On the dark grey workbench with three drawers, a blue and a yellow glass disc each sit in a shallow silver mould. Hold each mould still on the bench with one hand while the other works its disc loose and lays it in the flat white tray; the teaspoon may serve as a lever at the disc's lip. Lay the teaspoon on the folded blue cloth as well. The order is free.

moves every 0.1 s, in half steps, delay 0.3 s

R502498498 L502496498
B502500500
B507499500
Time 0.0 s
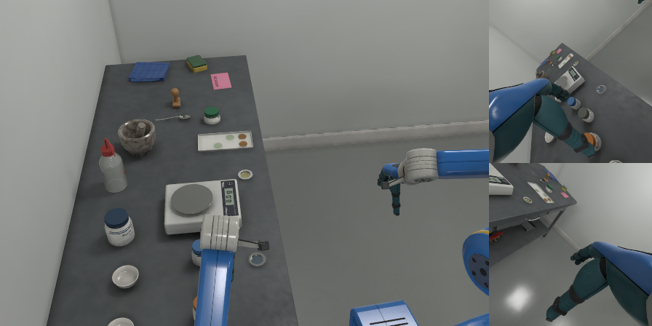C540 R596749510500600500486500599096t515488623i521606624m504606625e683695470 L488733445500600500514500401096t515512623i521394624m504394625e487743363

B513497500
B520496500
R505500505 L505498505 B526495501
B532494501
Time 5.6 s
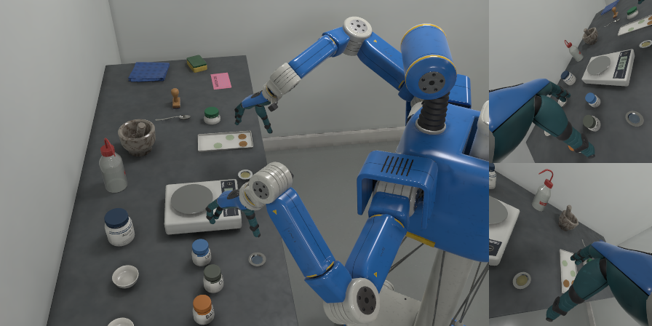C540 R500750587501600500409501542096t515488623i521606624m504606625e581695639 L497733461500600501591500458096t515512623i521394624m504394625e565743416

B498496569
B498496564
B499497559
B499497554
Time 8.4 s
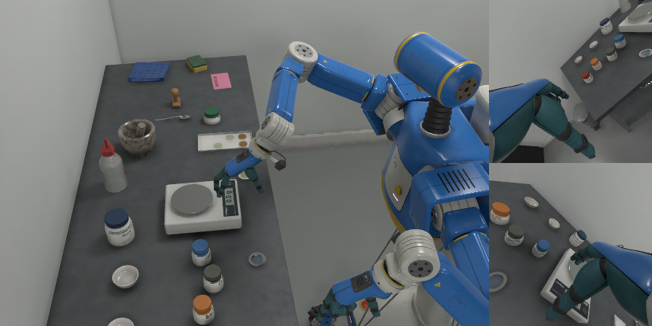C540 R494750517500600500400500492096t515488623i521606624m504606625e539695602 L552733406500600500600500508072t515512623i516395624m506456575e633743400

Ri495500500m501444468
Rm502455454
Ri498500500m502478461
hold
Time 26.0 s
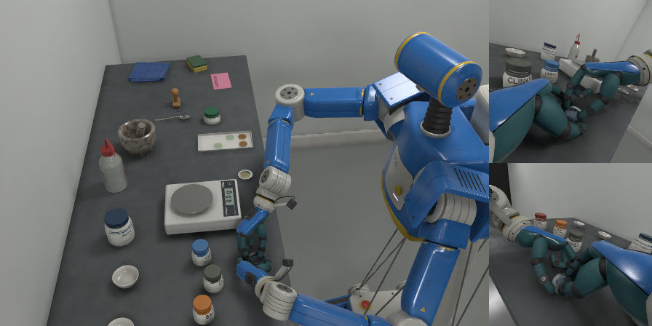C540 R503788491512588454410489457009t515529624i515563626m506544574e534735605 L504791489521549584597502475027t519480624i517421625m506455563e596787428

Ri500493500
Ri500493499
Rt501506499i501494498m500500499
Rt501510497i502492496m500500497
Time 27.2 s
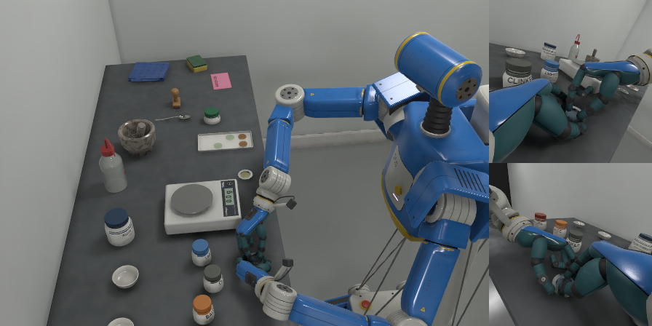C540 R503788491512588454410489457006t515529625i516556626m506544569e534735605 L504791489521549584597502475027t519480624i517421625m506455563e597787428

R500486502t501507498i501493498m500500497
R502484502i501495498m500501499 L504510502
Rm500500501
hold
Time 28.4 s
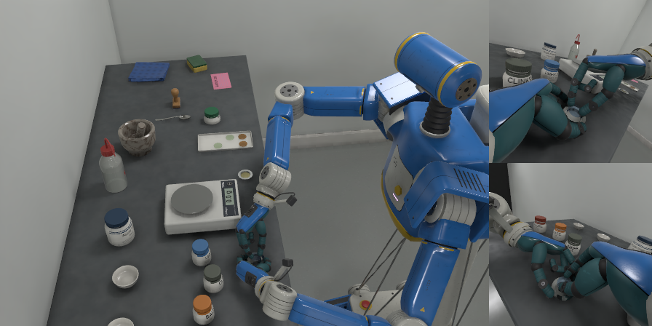C540 R503782491512588454410489457006t515529625i517556626m506544566e534731606 L504791489521549584597501475027t519480624i518421625m506455563e597787428

R493432527e507454525 L502504504t496512500i498491500m500501506
R490440535500502500500e510460531 L502502504t494512500i497490500m500501507
R485450545500504498500 L500496502t493509500i497492500m500500506
R483466556 L498486496t492507500i496495500m500500505
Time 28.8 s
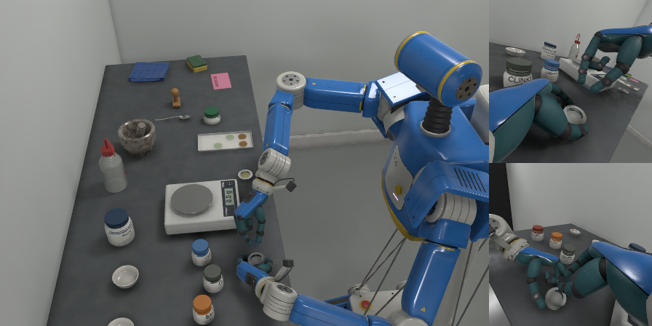C540 R502770494511588454410489458006t515529625i517556626m506544566e535722609 L505791489521549584597501475036t520487624i519416625m506456566e597787428

R480478564500502500500 L497472488t494502500i496501500
R480490570 L495456473498500500500t498493500i499505500m500500501
R479496574500502500500 L493442457496500502500t502487500i501509500m500500497
R479498576e526496553 L496430447486496502500t502497500i501502500m500500501
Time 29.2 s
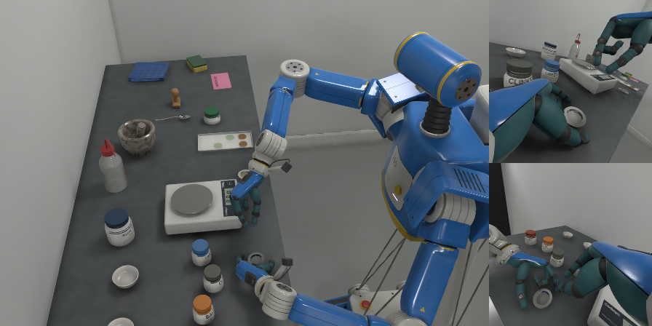C540 R498762504511588453409490460006t515529625i517556626m506544566e538717618 L504789488522550584597500475048t513496624i514409626m506456574e596786427

R479498576500504500500e528494552 L500424446477494503500t501499500i500502500m500500501
R479498574e529492548 L506428452475494505500t500504500i500499500m500500502
R479498574500502500500e527496541 L506444464479496504500t500503500
R477498576500502500500e529496542 L504466480488498503500
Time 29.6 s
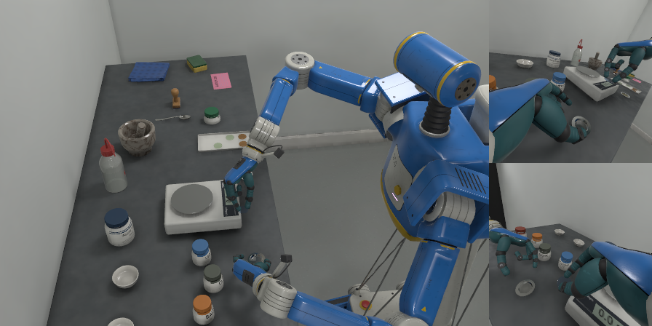C540 R493762517510588453409490461006t515529625i517556626m506544566e542717626 L503778479520555581597499476037t515488624i515415626m506457573e594780423

R477500576
R477500576500502500500 L502496500
R477498574500504500500
R479498576
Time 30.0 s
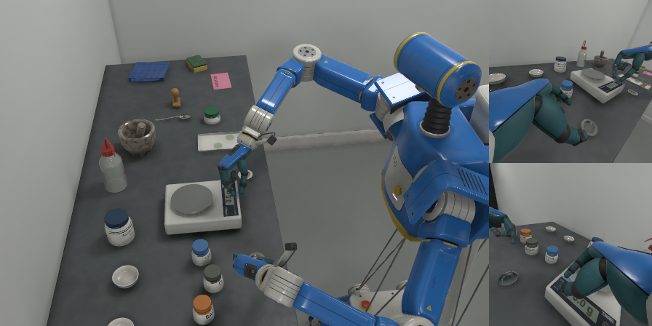C540 R489762533509588453408489462006t515529625i517556626m506544566e548715636 L503769472517565574598499479040t515491624i515415626m506457574e594771416

R479496574500502500500
R479498576500502500500 L502498502
R479498574500502500500
R477498574500504500500e522502521
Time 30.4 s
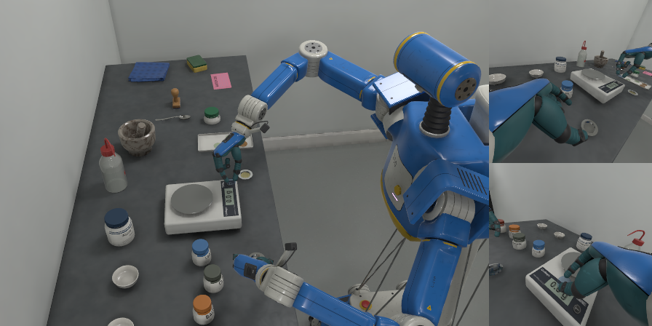C540 R483762550508588453407489464006t515529625i517556626m506544566e556716645 L503769472517565574598499479040t515491624i515415626m506457574e594771416

R477498574
R479498574500502500500
R479498574500502500500
R479498576
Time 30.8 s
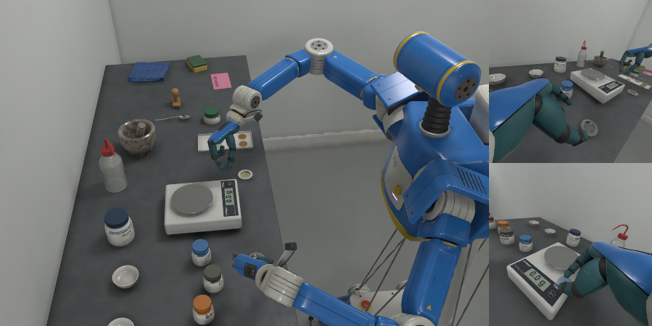C540 R479762563507588452406490466006t515529625i517556626m506544566e560717649 L503769472517565574598499479040t515491624i515415626m506457574e594771416

R479498574500502500500
R479498574500504500500
R478498572
R478498572500502500500e502508502
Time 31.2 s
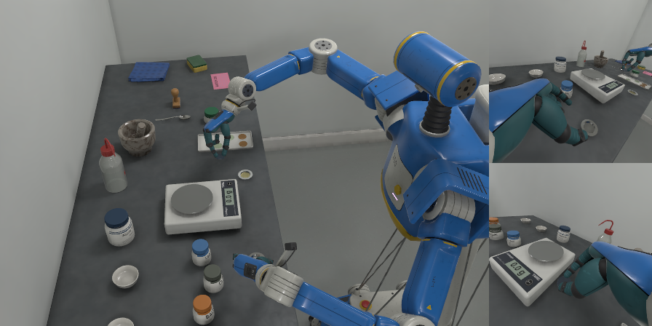C540 R474762578507588452406490467006t515529625i517556626m506544566e564719653 L503769472517565574598499479040t515491624i515415626m506457574e594771416

R478498572500502500500e500504500
R479498574502504500500
R479498574
R480500572500502500500
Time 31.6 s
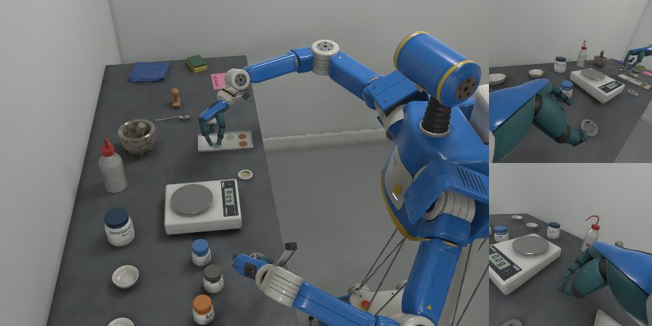C540 R468762595506587452405489469006t515529625i517556626m506544566e566721655 L503769472517565574598499479040t515491624i515415626m506457574e594771416

R480502568500502500500
R483512560
R486522555500504500500m500500501
R487536543
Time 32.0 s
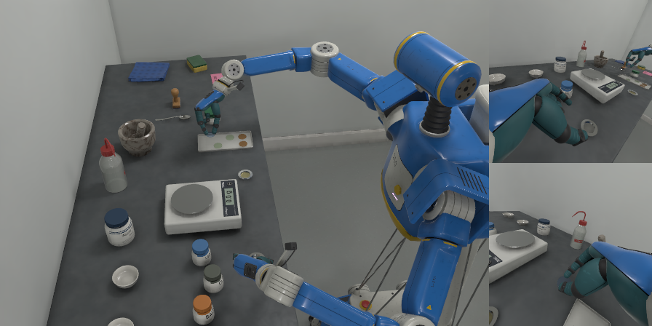C540 R464763609505588452405490471006t515529625i517556626m506544566e566723655 L503769472517565574598499479040t515491624i515415626m506457574e594771416

R490548535
R493560527
R495566522502502500500e489530491
R498560514e489526491
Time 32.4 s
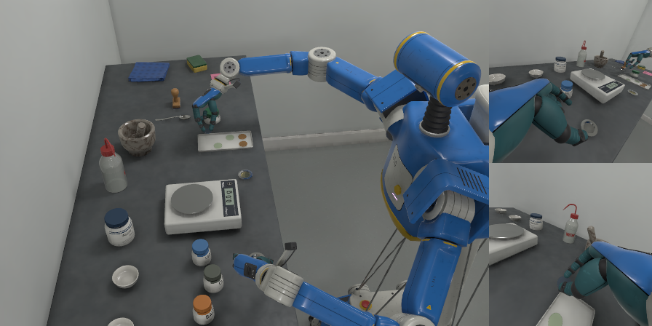C540 R461769619505587452404490472006t515529625i517556626m506544567e564727653 L503769472517565574598499479040t515491624i515415626m506457574e594771416

R499546512e491526491
R501524506e493516493
Re496508496
hold
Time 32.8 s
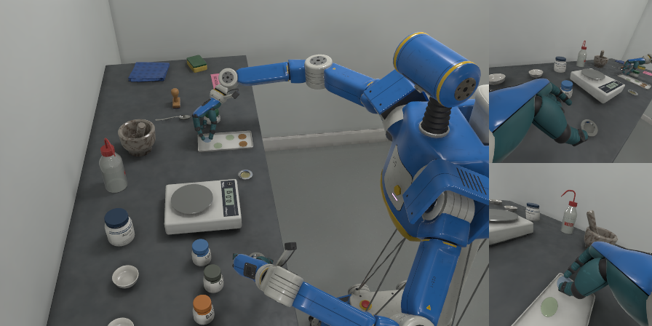C540 R459783624504588452404490473006t515529625i517556626m506544567e562734651 L503769472517565574598499479040t515491624i515415626m506457574e594771416

hold
hold
hold
hold
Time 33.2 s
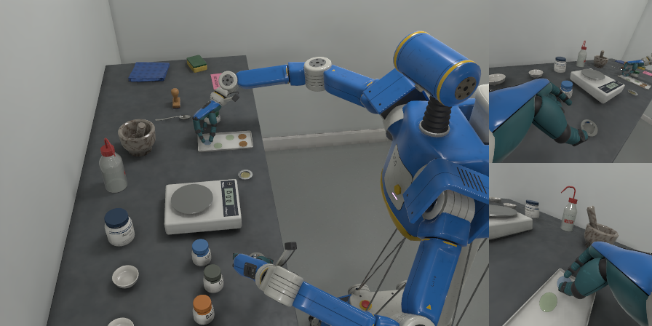C540 R460784624504588452404490473006t515529625i517556626m506544567e562735651 L503769472517565574598499479040t515491624i515415626m506457574e594771416

R502494496 L502498498
L502498496
hold
R502496498
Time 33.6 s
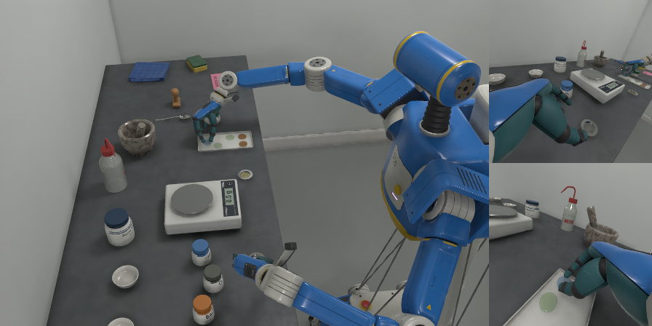C540 R460784624504588452404490473006t515529625i517556626m506544567e562735651 L503769472517565574598499479040t515491624i515415626m506457574e594771416

hold
L502498500
hold
R502500500
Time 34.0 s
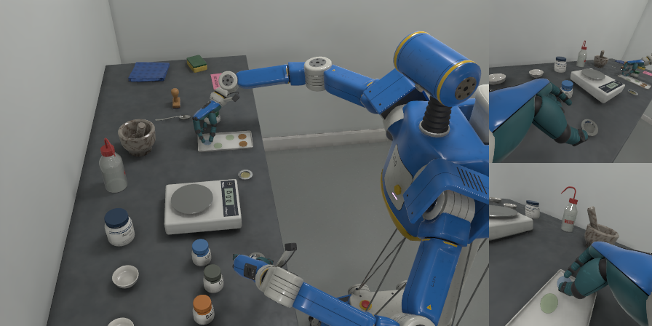C540 R460784624504588452404490473006t515529625i517556626m506544567e562735651 L503769472517565574598499479040t515491624i515415626m506457574e594771416

R502504500
R502506498
R502506498
R502506500
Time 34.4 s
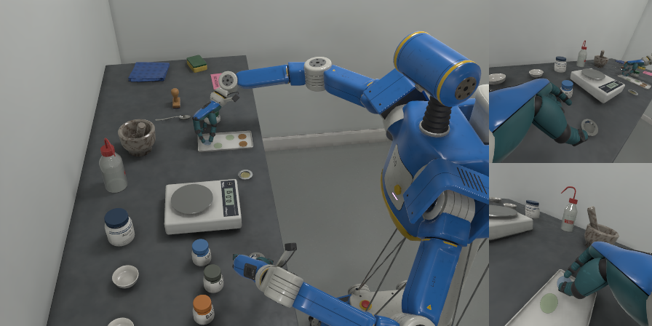C540 R460784624504588452404490473006t515529625i517556626m506544567e562735651 L503769472517565574598499479040t515491624i515415626m506457574e594771416

R502506500
R502506500
R502506500
R502504500
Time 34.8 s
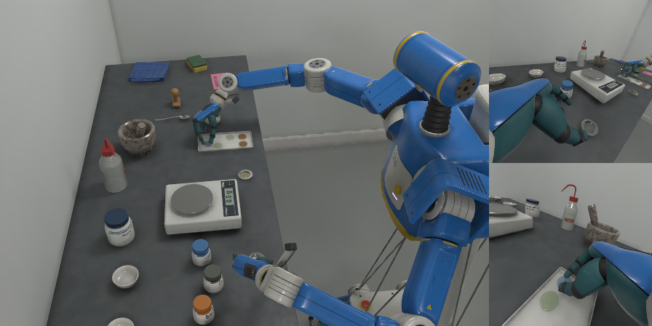C540 R459786624504588452404490473006t515529625i517556626m506544567e561736651 L503769472517565574598499479040t515491624i515415626m506457574e594771416

R502504498
R502496498t501507498i501493498
hold
Rm500500499
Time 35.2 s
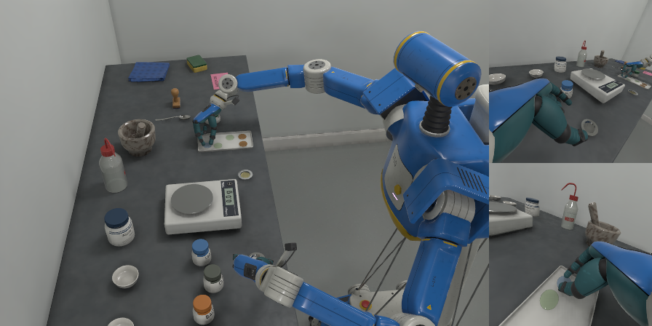C540 R459787624504588452404490473006t515529625i517556626m506544567e561737651 L503769472517565574598499479040t515491624i515415626m506457574e594771416

hold
hold
hold
hold
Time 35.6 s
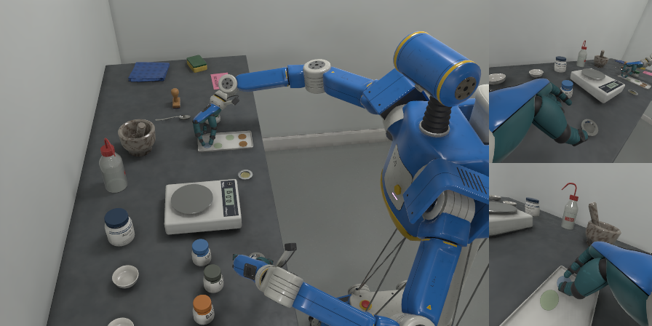C540 R459787624504588452404490473006t515529625i517556626m507544566e561737651 L503769472517565574598499479040t515491624i515415626m506457574e594771416

Rt500504499i500499499m500500502
Rt500499499i499506499m500498504
Rt500497500i499510500m500500507
Rt500496500i499510500
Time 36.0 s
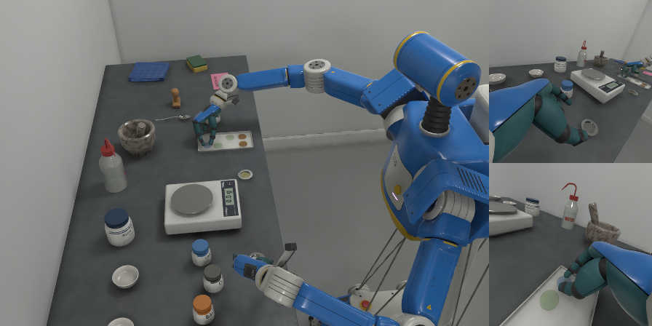C540 R459787624504588452404490473006t515529625i517556626m507544566e561737651 L503769472517565574598499479040t515491624i515415626m506457574e594771416

hold
Rt500499500i499502500m500500502
hold
R502494498
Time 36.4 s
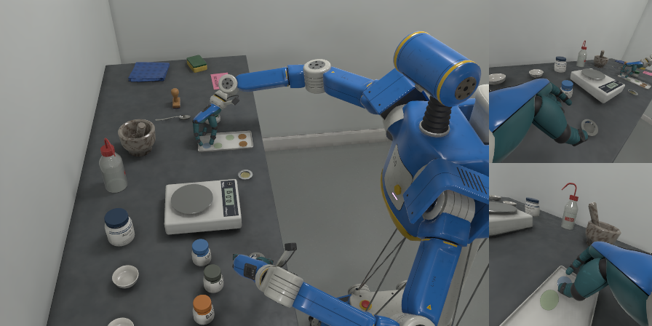C540 R459787624504588452404490473013t515527624i516566626m507544573e561737651 L503769472517565574598499479040t515491624i515415626m506457574e594771416

R502490498
R502482498
R504470500
R504466500
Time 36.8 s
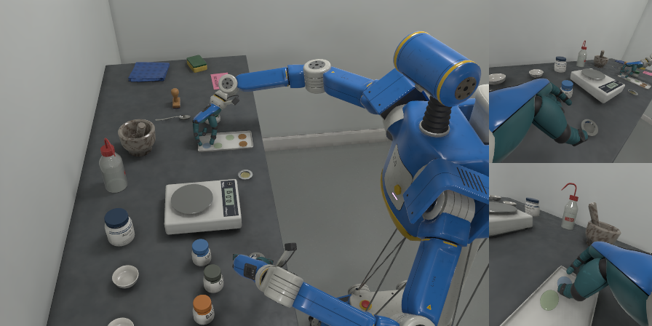C540 R459787624504588452404490473014t515526624i515567626m507543574e561737651 L503769472517565574598499479040t515491624i515415626m506457574e594771416

R502476498
hold
hold
hold
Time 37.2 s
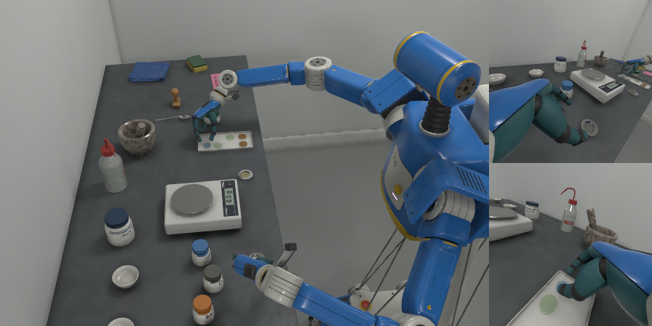C540 R459782624504588452404490473014t515526624i515567626m507543574e562735651 L503769472517565574598499479040t515491624i515415626m506457574e594771416

hold
hold
R504496500
hold
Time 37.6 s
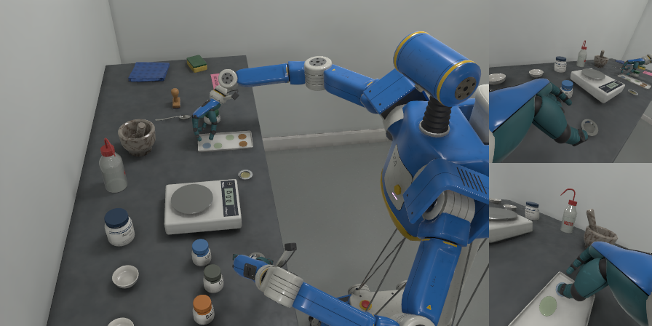C540 R459782624504588452404490473014t515526624i515567626m507543574e562735651 L503769472517565574598499479040t515491624i515415626m506457574e594771416

R504498500
hold
hold
R504482496498500500500t500498500i500502500 L501488522496504504500t500498500i500502500
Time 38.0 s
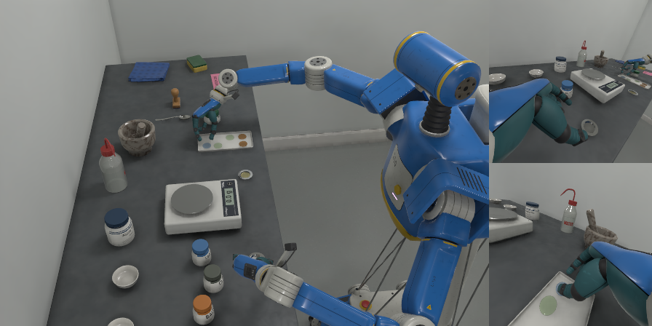C540 R459782624504588452404490473014t515526624i515567626m507543574e562735651 L503769472517565574598499479040t515491624i515415626m506457574e594771416

R511472489496500500500t500486500i500514500 L498480550493508505500t500488500i500511500
R532476469486502496500t500483500i500517500 L495480578491510507500i500511500
R550490447477504491500t500486500 L495488592491508507500t500490500i500512500
R562496435473504489500 L496492604491508509500t500491500i500513500
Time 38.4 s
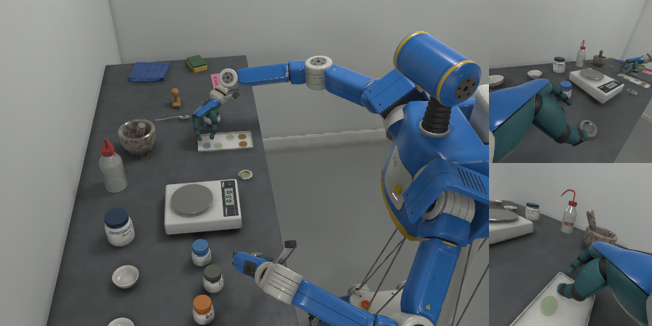C540 R460780623504587452404490473016t515525624i515569626m507543574e562734652 L503768475517567573597500477039t515490624i515416626m506457574e593770416

R566498431471504489500e541496527 L494494604493508507500t500491500i500506500
R566500431471504489500e543496525 L494494602493508507500t501498500i500504500
R567502429471504489500 L494496602493508507500t501493498i501511497m500500499
R565504429471504489500e538520519 L494498602491508507500t500497500i500503500m500500501
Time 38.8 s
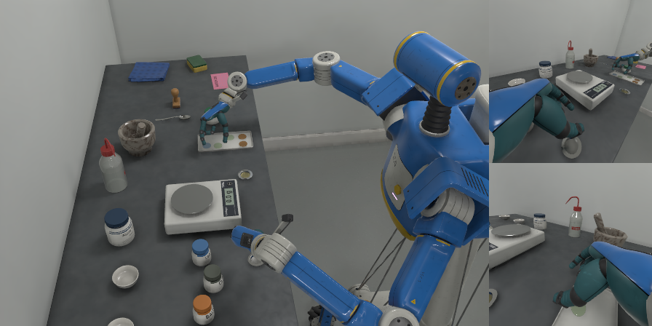C540 R472778610508577437403492478040t515509624i515584626m507543574e572733659 L501767497519572567595503470015t515475625i515433626m506457574e582770423

R565500429471504489500e540534517 L492494604491508507500t501491498i501508498m500500499
R564504431473504489500e535542512 L494496602493508507500t500500501i500497501m500500501
R562510433475504489500e533542510 L496496602493508507500
R549520445481504494500e524538505 L494496600493508507500
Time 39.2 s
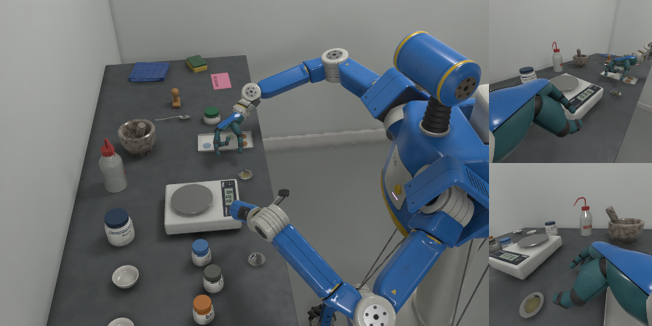C540 R485778595511562422402496482040t515509624i515585626m507543574e580735663 L499766518519577561593506464006t515469624i516439625m506457574e570769432

R537526460488502497500e516542500 L494496602493508507500
R521518478 L494496602493508507500
L494496602493508507500
L494494600491508507500
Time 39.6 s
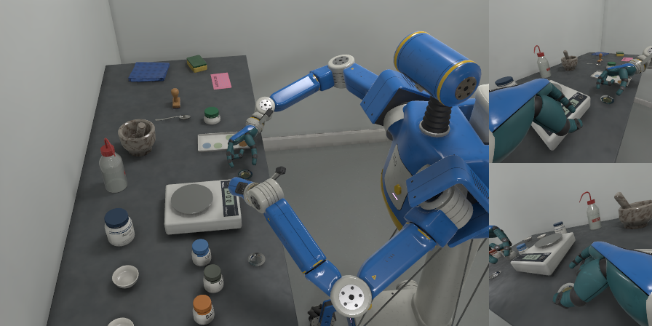C540 R495782584512550414401499485040t515509624i515585626m507543574e586743664 L498767539519581556590508458009t515470625i516437625m506457575e560767445

L496496600491508507500
L497500598493508507500
L495506594493506507500
L497516576495506507500
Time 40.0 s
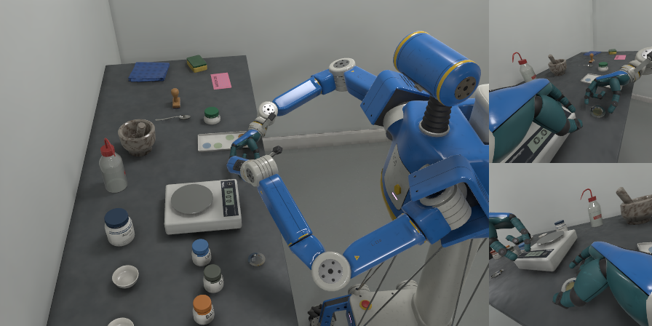C540 R496783583512550414401499485040t515509624i515585626m507543574e587744664 L496766558519585550588508452009t515471625i516437625m506456575e553763457

L500524554497504506500
R502496496 L499518526
hold
L502498496
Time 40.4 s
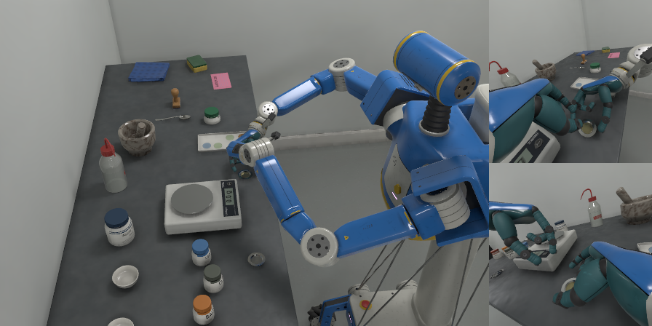C540 R496783583512550414401499485040t515509624i515585626m507543574e586744664 L495770576518588545585510448009t515471625i516437625m506456575e548759473

hold
hold
R500514502 L504514504
R498528504 L505532511
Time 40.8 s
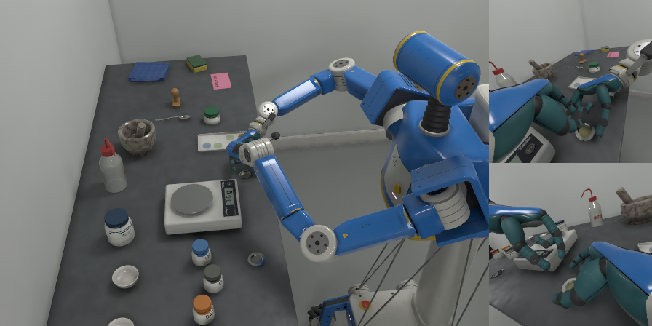C540 R496783583512550414401499485040t515509624i515585626m507543574e586744664 L495772578517588545584511448009t515471625i516437625m506456575e548760476

R500530502 L504542515
R500522500 L505540513
R502510498 L505524507
R502500498500500500500
